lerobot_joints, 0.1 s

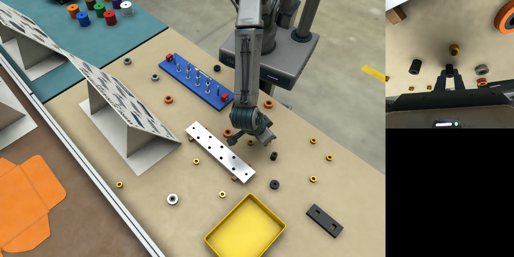R joints -9 42 14 97 15 64 39, 472 229 29, -45 24 -86, -46 -89 0, 18. Torso joints 505. Base. Camera 1035 323 883, -45 -32 -83, -53 85 -4
{"j1.pos": -8.8, "j2.pos": 42.2, "j3.pos": 14.2, "j4.pos": 96.7, "j5.pos": 14.8, "j6.pos": 63.6, "j7.pos": 39.4, "grip.pos": 16, "t1.pos": 505.3, "forward.pos": 0.0, "left.pos": 0.0, "turn_left.pos": 0.0}

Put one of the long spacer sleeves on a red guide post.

{"j1.pos": -8.8, "j2.pos": 42.0, "j3.pos": 14.2, "j4.pos": 96.7, "j5.pos": 14.8, "j6.pos": 63.8, "j7.pos": 39.5, "grip.pos": 0, "t1.pos": 505.3, "forward.pos": -0.1, "left.pos": 0.0, "turn_left.pos": 0.0}
